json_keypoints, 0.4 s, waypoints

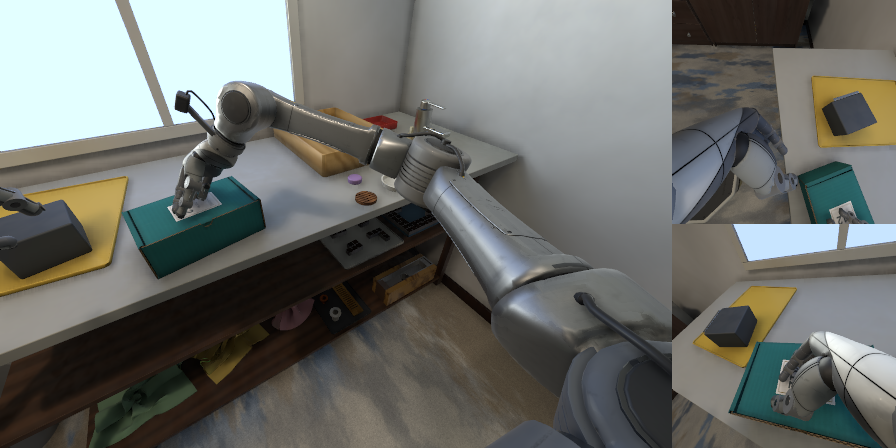R 639 82 97, -44 56 -70, 90 28 -33, 12, tips 15 30 134, 18 68 135, 7 46 80, -11 43 71. L 493 215 203, 65 -38 -66, 23 -73 64, 19, tips 15 -26 134, 17 -75 135, 7 -47 80, -11 -43 71. Base. Head -22 38. Camera 134 -32 393, 73 -30 -62, -38 -92 0
{"right": {"points": [691.2, 14.6, 181.1, 624.4, 77.8, 102.4, 652.8, 86.7, 91.8], "thumb": [15.1, 29.5, 134.3], "index": [17.7, 68.3, 134.5], "middle": [6.7, 46.5, 80.4], "ring": [-10.9, 43.4, 71.3]}, "left": {"points": [415.6, 259.9, 282.6, 497.7, 200.6, 215.4, 488.6, 228.9, 190.5], "thumb": [14.6, -26.4, 134.2], "index": [16.7, -75.3, 135.2], "middle": [6.9, -47.4, 80.3], "ring": [-10.6, -43.1, 71.0]}, "base": [0.0, 0.0, 0.000], "head": [-0.392, 0.665]}

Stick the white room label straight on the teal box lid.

{"right": {"points": [690.9, 14.5, 184.0, 622.5, 76.8, 105.7, 653.0, 86.4, 94.1], "thumb": [14.5, 29.6, 134.3], "index": [15.5, 73.1, 135.2], "middle": [6.8, 46.6, 80.0], "ring": [-10.9, 43.4, 70.8]}, "left": {"points": [416.2, 260.1, 282.2, 498.2, 200.7, 214.9, 489.1, 229.2, 189.9], "thumb": [14.9, -26.8, 134.3], "index": [16.9, -75.2, 135.2], "middle": [6.7, -47.4, 80.0], "ring": [-10.6, -43.1, 71.1]}}
